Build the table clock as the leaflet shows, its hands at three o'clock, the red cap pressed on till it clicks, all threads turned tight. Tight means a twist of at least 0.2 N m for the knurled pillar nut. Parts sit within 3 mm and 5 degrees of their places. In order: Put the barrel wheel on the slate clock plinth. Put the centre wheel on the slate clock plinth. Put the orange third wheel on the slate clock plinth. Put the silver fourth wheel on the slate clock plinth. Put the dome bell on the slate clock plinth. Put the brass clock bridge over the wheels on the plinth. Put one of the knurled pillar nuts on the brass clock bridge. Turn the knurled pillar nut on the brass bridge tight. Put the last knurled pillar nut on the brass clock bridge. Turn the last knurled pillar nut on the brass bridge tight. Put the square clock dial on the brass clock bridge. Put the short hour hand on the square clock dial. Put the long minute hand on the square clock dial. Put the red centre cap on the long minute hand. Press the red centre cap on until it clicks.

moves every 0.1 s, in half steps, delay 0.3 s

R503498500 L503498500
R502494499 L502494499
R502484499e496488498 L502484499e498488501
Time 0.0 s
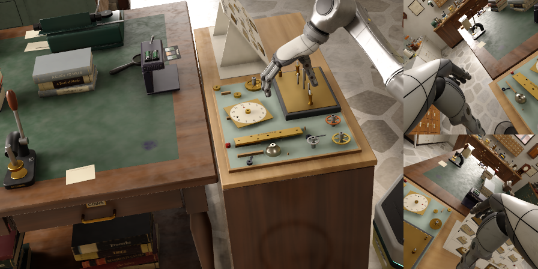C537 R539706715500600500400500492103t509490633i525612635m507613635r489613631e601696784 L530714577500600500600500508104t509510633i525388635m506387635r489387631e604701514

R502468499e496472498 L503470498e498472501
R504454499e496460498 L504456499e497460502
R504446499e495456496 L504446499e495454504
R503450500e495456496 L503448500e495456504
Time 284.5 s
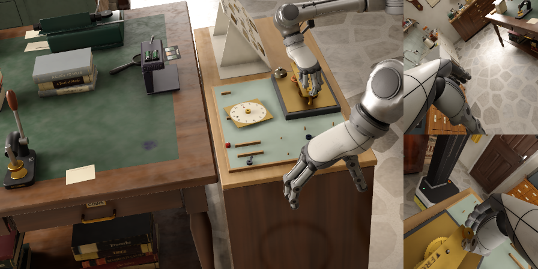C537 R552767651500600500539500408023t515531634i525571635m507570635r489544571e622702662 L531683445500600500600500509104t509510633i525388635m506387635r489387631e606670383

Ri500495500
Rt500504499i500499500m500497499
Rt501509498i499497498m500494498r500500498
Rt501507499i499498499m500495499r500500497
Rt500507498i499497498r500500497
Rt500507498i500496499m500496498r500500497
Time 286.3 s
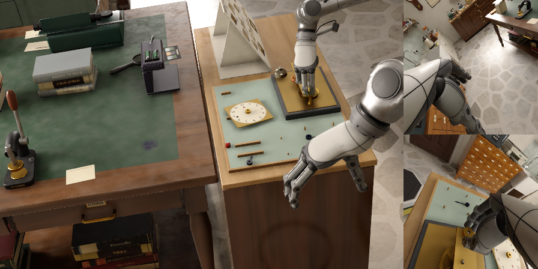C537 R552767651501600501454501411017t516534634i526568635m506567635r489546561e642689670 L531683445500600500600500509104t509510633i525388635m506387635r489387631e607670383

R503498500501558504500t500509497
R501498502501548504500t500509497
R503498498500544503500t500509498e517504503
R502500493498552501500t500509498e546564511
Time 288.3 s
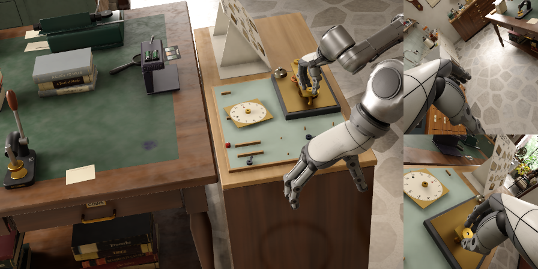C537 R552767651500600500447500585021t515530635i525569635m506567635r489546560e648716665 L531683445500600500600500509104t509510633i525388635m506387635r489387631e606670383

R504496499500410500500t499497500r500497507e541412525
R502496499498412501500r500499506
R502496499497426502500r500500504
R502496499498446501500r500500503
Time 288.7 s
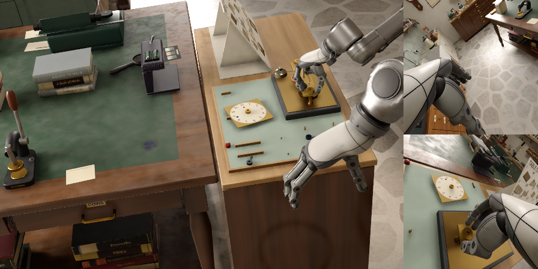C537 R552767651501600501408500540034t514524634i525575635m506575635r489543567e658700670 L531683445500600500600500509104t509510633i525388635m506387635r489387631e606670383

R502496499498472501500
hold
hold
hold
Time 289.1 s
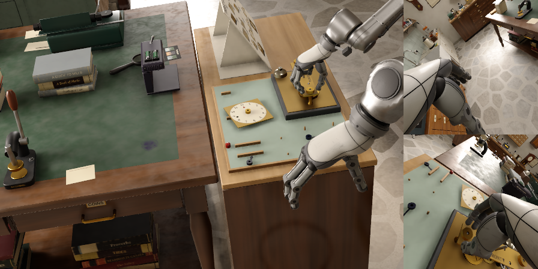C537 R552767651500600501400500500034t514525634i525575635m506576635r489543571e658686672 L531683445500600500600500509104t509510633i525388635m506387635r489387631e606670383

hold
R503498498
R502500496t500501500m501498500
Rt501504501i500497501m501495500
Rm500495500
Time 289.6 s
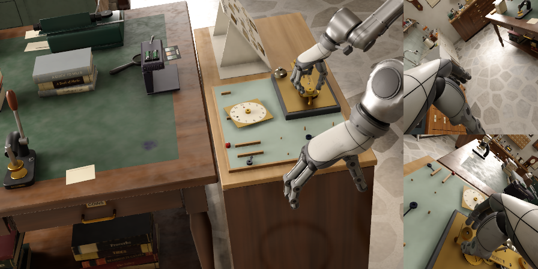C537 R552767651500600500400500500034t514525634i525575635m506576635r489543571e658686672 L531683445500600500600500509104t509510633i525388635m506387635r489387631e606670383

Rt501505500i500496500m500495500
Rt501506500i500494500m500495500
Rt501506500i500494500m500495500
Ri500494500m500494500
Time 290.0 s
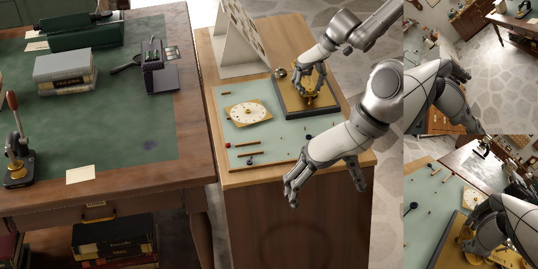C537 R552768651500600500400500500027t515528635i525573636m507571635r489543571e658686672 L531683445500600500600500509104t509510633i525388635m506387635r489387631e606670383

Rt500500499i500493500m500497500
Rt501514496i499493498m500494497r500500499
Rt503527490i498488495m499489494r500500497
R504498499t504532488i497486494m499487493
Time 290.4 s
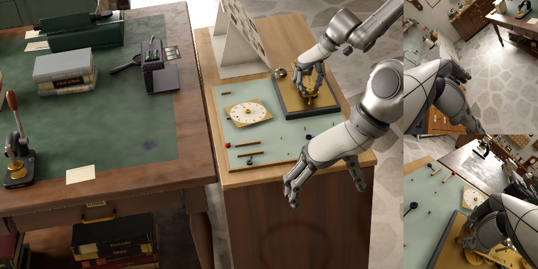C537 R552767651500600500400500500018t515532635i526567636m507566636r489543571e658686672 L531683445500600500600500509104t509510633i525388635m506387635r489387631e606670383

Rt503526491i498489496m499490495r500500497
Rt502524491r500500497
Rt502524491r500500497
Rt502524491i498488495r500501497
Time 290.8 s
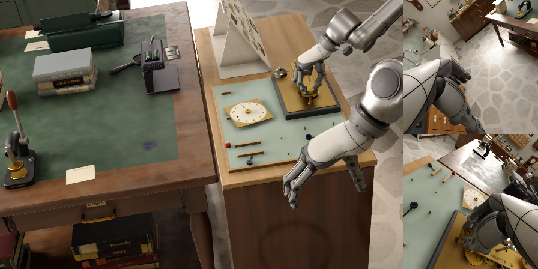C537 R552768651500600500400500500014t516535634i526566636m507565635r489543568e658686672 L531683445500600500600500509104t509510633i525388635m506387635r489387631e606670383

Rt502524491r500501497
R502496499500510500500t502524491r500501497
R502496499501528502500t502524491i497488496r500501497
R502496499501548502500t502527489i497486495m500488494
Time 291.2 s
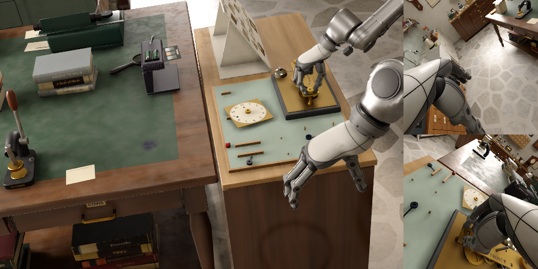C537 R552768651500600500400500500014t516535634i526566635m506565635r489544564e658686672 L531683445500600500600500509104t509510633i525388635m506387635r489387631e606670383

R502496499500568500500t503531487i496485494m500487493r500501499
R500498497500578500500t503533485i496482493m499485492r500502499e474582482
R500496497500580500500t503533485m499485493
R502496499502572499500t503533485
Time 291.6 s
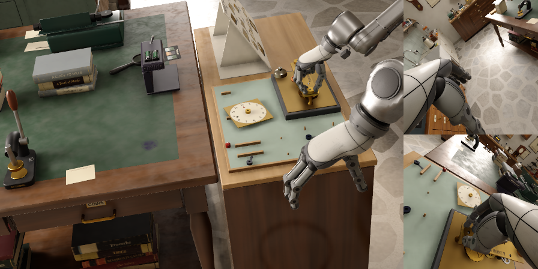C537 R552768651500600500404500527014t516535634i527566635m507565635r489545561e660700670 L531683445500600500600500509104t509510633i525388635m506387635r489387631e606670383

R500496500502558499500t503533485
R500496500502538499500t503533486
R502496499502518499500t503533485
Rt503534485
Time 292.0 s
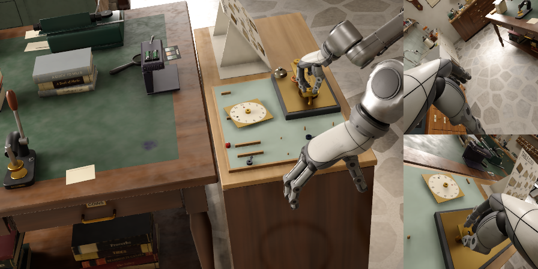C537 R552768651500600499433500574014t516535634i526566635m506564635r489547560e652714666 L531683445500600500600500509104t509510633i525388635m506387635r489387631e606670383

Rt503533485
Rt503533485
Rt501518494i498491497m500493497
Rt500499500i500499500m500499500
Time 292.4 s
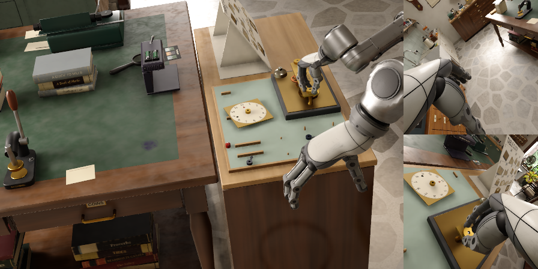C537 R552768651500600500442500582014t516535634i526566635m506564635r489547560e650716665 L531683445500600500600500509104t509510633i525388635m506387635r489387631e606670383

Ri500501500m500501500
hold
Rt500501500i500501500m500501500
Rt500500499i500501500m500501500
Rt499496500i500505500m500505500
Rt499493500i499509500m500510500r500498505
Ri499507500r500499505
Rt500497500i500502500m501504500r500499506
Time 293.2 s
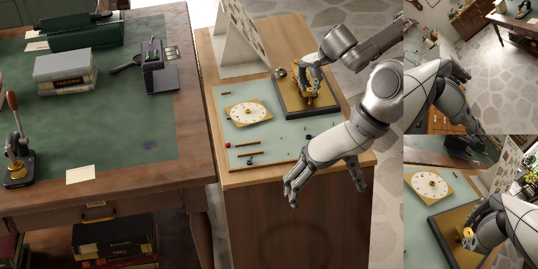C537 R552767651500600500443500582021t515531634i526569635m506568635r489547560e650716665 L531683445500600500600500509104t509510633i525388635m506387635r489387631e606670383

Rr500499506
Ri500499500
R502498499501488502500r500498504
R502496499501466502500
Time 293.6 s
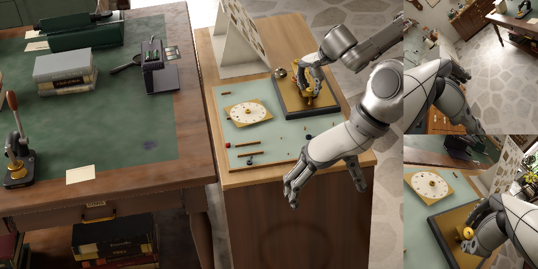C537 R552767651500600500443500582033t514526634i526575636m507576635r489545567e650716665 L531683445500600500600500509104t509510633i525388635m506387635r489387631e606670383

R503494500500442500500t500501500
R503494500500420500500e542422526
R503496500498418501500
R503496498498432501500
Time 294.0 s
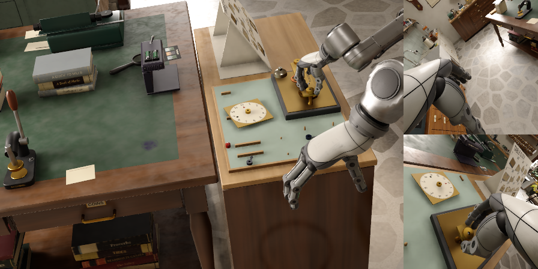C537 R552767651501600501424500565033t514526634i525575636m507575635r489543571e654710667 L531683445500600500600500509104t509510633i525388635m506387635r489387631e606670383

R502496499498456501500
R502498499498480501500
hold
hold
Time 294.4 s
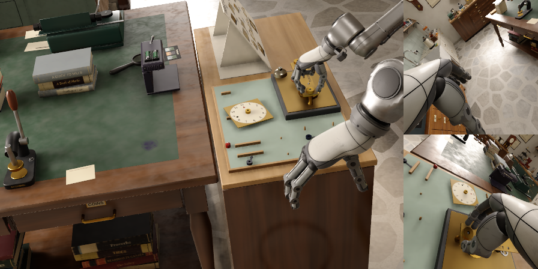C537 R552767651501600501402500521032t515526634i525575636m507575635r489543571e659695671 L531683445500600500600500509104t509510633i525388635m506387635r489387631e606670383

R502498499
R502498499
Rt500503500i500496500m500497500
Rt501504500i500495500m500495500
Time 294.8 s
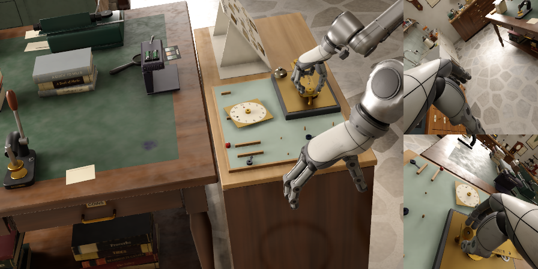C537 R552768651500600500402500519032t515526634i525575636m507575635r489543571e660694671 L531683445500600500600500509104t509510633i525388635m506387635r489387631e606670383

Rt501504500i500495500m500495500
Rt501504500i500495500m500495500
Rt501503500i500495500m500495500
Rt501503500i500494500m500495500
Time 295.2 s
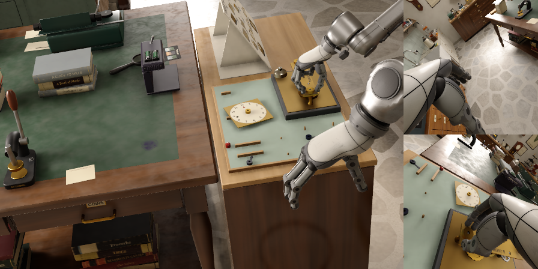C537 R552768651500600500402500519024t515530634i525570636m507571635r489543571e660694671 L531683445500600500600500509104t509510633i525388635m506387635r489387631e606670383

Rt500499500i500499500m500495500
Rt500506499i499495499m500497499
Rt502522492i498488495m499491495r500501498
Rt504536484i497480492m499484491r500500497
Rt503531487i497483493m499486493r500500497
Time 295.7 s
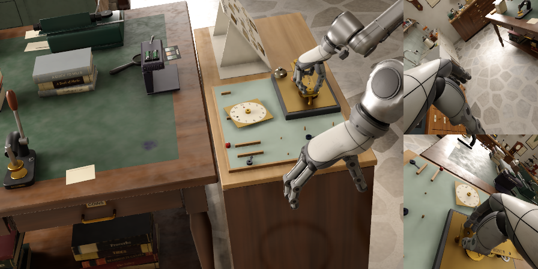C537 R552768651500600500402500519018t515532634i526567636m507566636r489543571e659694671 L531683445500600500600500509104t509510633i525388635m506387635r489387631e606670383

Rt502527490i497485495m499488495r500500497
Rt502526490r500500497
Rt503530487i496483493m499487493r500500497
Rt504534484i496481492m499485492r500501497
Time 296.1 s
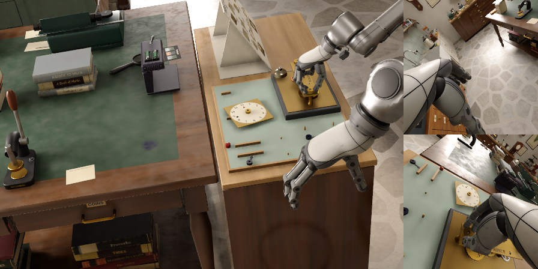C537 R552768651500600500402500519014t516535634i526566635m507565634r489543568e660694671 L531683445500600500600500509104t509510633i525388635m506387635r489387631e606670383

Rt504538482i496479491m499483491r500501497
Rt504538482r500501497
R500494500t504537482r500501497
Rt504537482
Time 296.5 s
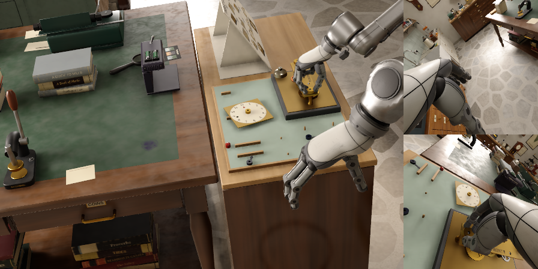C537 R552768651500600500402500519013t516535633i526565635m505564634r489544564e660694671 L531683445500600500600500509104t509510633i525388635m506387635r489387631e606670383

Rt504537482m501485492r500501499
Rt504537482r500501499
Rt504537482r500501499
R502494499501504502500t504537482
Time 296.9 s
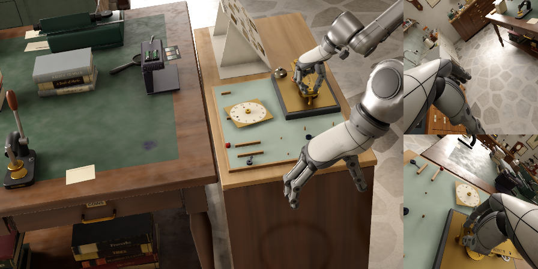C537 R552768651500600500402500519013t516535633i527565635m505563634r489545561e660694671 L531683445500600500600500509104t509510633i525388635m506387635r489387631e606670383

R502494499501516502500t504537482
R502494499500530500500t504537482
R502494499500546500500t503534484i495481492m499486493
R500494497500560500500t504537482i495479491m499485492
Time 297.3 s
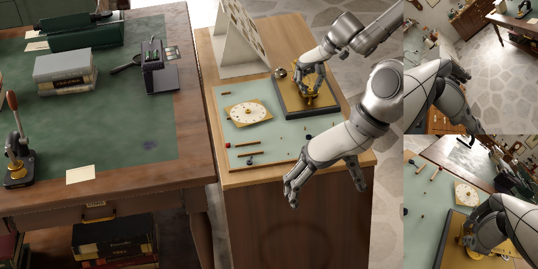C537 R552768651500600500403500524013t516535633i527565635m507564634r489546560e660696671 L531683445500600500600500509104t509510633i525388635m506387635r489387631e606670383

R500496497500564500500t504537482
R500496500501564502500t504537482e457552482
R499494498503554500500t504537482m499484492
R499494498502540499500t504538481
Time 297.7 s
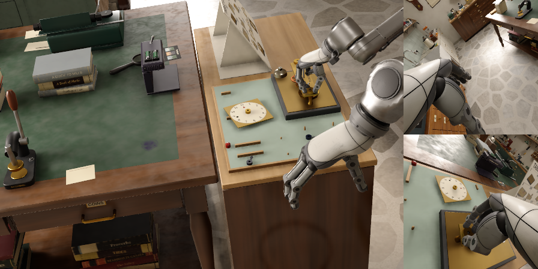C537 R552768651500600499420500560013t516535633i528564635m506564634r489546560e656709668 L531683445500600500600500509104t509510633i525388635m506387635r489387631e606670383

R500494500500522500500t504538481
R500494500500510500500t504538481
Rt504538481i493480491
Rt504538482
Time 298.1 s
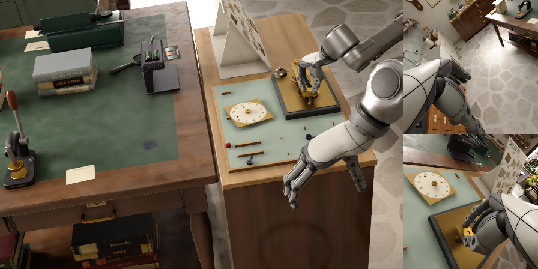C537 R552768651499600500441500581012t516535633i529564635m506564634r489546560e650715665 L531683445500600500600500509104t509510633i525388635m506387635r489387631e606670383

Rt502529489i495484494m500488495
Rt501511497i499494498m500496498
Rt500500499i501500500m500501500
Ri500501500
Rt500500499i500501500m500501500
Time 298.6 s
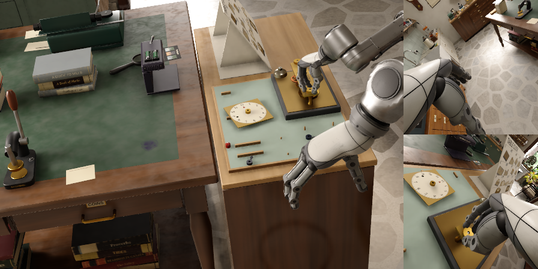C537 R552768651500600500442500582013t516534634i529564635m506564634r489546560e650715665 L531683445500600500600500509104t509510633i525388635m506387635r489387631e606670383

Rt500501500i500501500m500501500
Rt500499500i500503500m500503500
Rt499496500i499507500m500507500r500499503
Rt499494500i498509500m501509500r500499506
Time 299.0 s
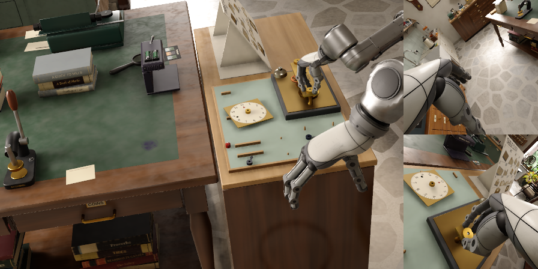C537 R552767651500600500443500582018t515531634i529566635m506566635r489546560e650715665 L531683445500600500600500509104t509510633i525388635m506387635r489387631e606670383

Ri498507500m501506501r500499506
Rt500498501i498503500r500499506
Rr500499505
Rt500501500i499500500r500499504
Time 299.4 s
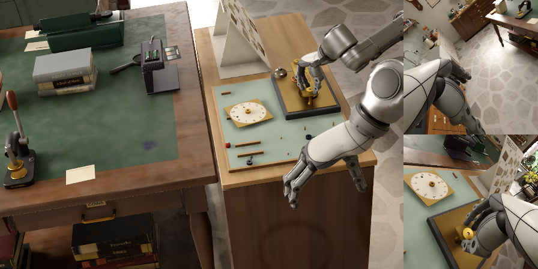C537 R552767651500600500443500582032t515526634i527574635m506574635r489545565e650715665 L531683445500600500600500509104t509510633i525388635m506387635r489387631e606670383

hold
hold
hold
R502498499500482500500
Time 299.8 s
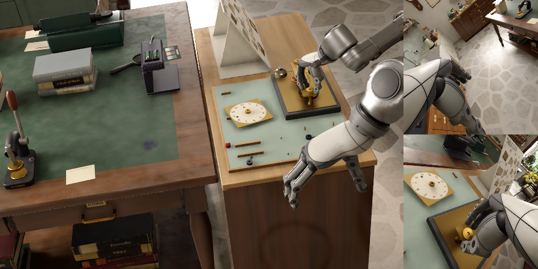C537 R552767651500600500443500582032t515526634i526575635m507575635r489544571e650715665 L531683445500600500600500509104t509510633i525388635m506387635r489387631e606670383

R502498499500464500500
R503496498501448502500
R503496498501436502500
R503494500500442500500
R503496500498456501500
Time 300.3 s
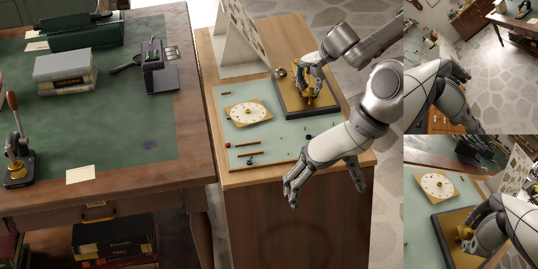C537 R552767651500600500425500566032t515526634i526575635m507575635r489544571e654710668 L531683445500600500600500509104t509510633i525388635m506387635r489387631e606670383

R502498499498476501500
R502500499
hold
hold
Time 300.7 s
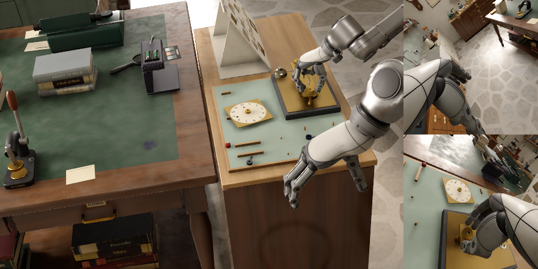C537 R552767651500600500407500538032t515526634i526575635m507575635r489544571e659701670 L531683445500600500600500509104t509510633i525388635m506387635r489387631e606670383

Rt500501500i500498500m500498500
Rt501504500i500495500m500495500
Ri500495500m500495500
Rt501504500i500495500m500495500
Rt501503500i500495500m500495500
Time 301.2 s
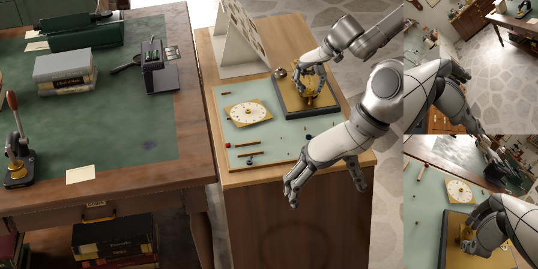C537 R552767651500600500407500537029t515527634i526573635m507573635r489544571e659701670 L531683445500600500600500509104t509510633i525388635m506387635r489387631e606670383

Rt501503500i500495500m500495500
Rt500499500i500495500m500495500
Rt500499500i500499500m500499499
Rt501515496i498493497m500493496r500500499
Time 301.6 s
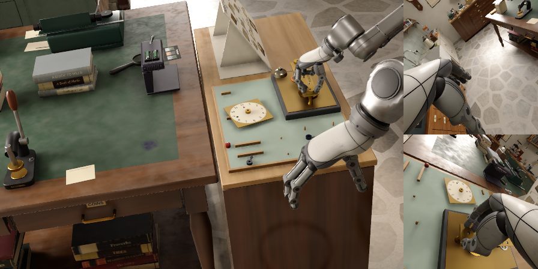C537 R552767651500600500407500538019t515531634i526567636m507567636r489544571e659701670 L531683445500600500600500509104t509510633i525388635m506387635r489387631e606670383

Rt503531489i497486494m499486492r500500497
Rt505540482i496480492m499480490
Rt504539482r500500497
Rt504538483i497480492r500500497
Rt504538482r500500497
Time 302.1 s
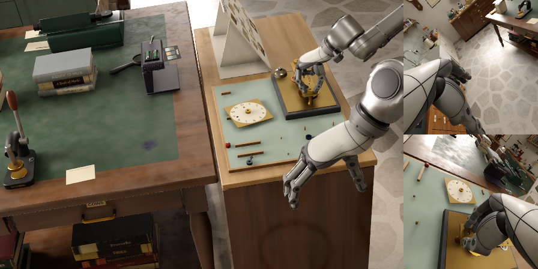C537 R552768651500600500407500537015t516533634i525565635m506565635r489544568e659701670 L531683445500600500600500509104t509510633i525388635m506387635r489387631e606670383

Rt504538482r500501497
R502498499500502500500t504538482r500501497
R502498499500510500500t504538482r500501497e490510497
R502496499501522502500t504538482r500501497e486518495
